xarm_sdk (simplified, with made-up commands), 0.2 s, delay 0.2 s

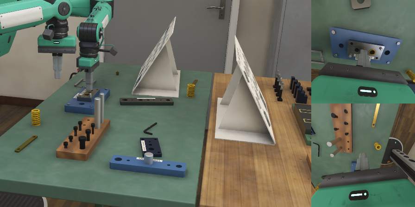R 485 -339 184, 0 0 -100, -97 -23 0, 0. L 513 -68 61, 0 0 -100, -4 -100 0, 0. Base. Camera 931 -1635 582, -10 94 -34, 99 12 5
right.set_servo_cartesian([485.5, -338.8, 183.5, -179.8, -0.2, -76.7])
right.set_gripper_position(0)
left.set_servo_cartesian([513.1, -68.2, 60.9, 179.9, -0.2, -2.3])
left.set_gripper_position(0)
base.move(0.0, 0.0, 0.0)

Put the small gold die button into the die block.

right.set_servo_cartesian([485.0, -338.6, 184.1, -179.8, -0.2, -76.7])
left.set_servo_cartesian([517.0, -7.1, 95.3, 180.0, -0.2, -4.3])
left.set_gripper_position(209)
